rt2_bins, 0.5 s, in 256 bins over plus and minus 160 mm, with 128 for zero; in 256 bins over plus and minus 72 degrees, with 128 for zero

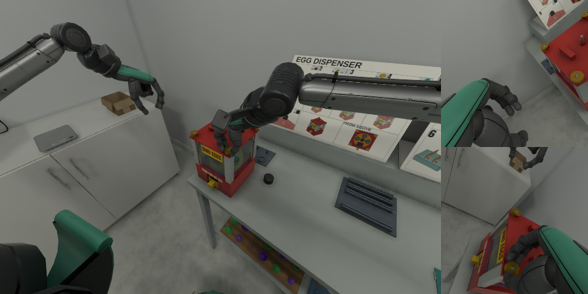R 427 165 1025, 2 5 -100, 49 87 5, 17, tips 16 32 123, 23 62 125, 7 67 124, -9 40 59, -21 40 53. L 457 439 1088, 0 -1 -100, -97 25 -1, 31, tips 15 -24 125, 24 -70 125, 6 -70 125, -10 -41 66, -22 -39 59. Base. Head 25 34. Camera 132 38 1308, 68 35 -65, 42 -91 -5

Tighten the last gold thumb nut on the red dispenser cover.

0 129 128 129 129 129 110 249 128 128 128 128 128 128 127 128 129 127 129 127 128 129 126 128 128 128 128 128 128 172 128 128 128 128 128 128 128 128 128 128 128 128 128 128 128 128 128 128 128 128
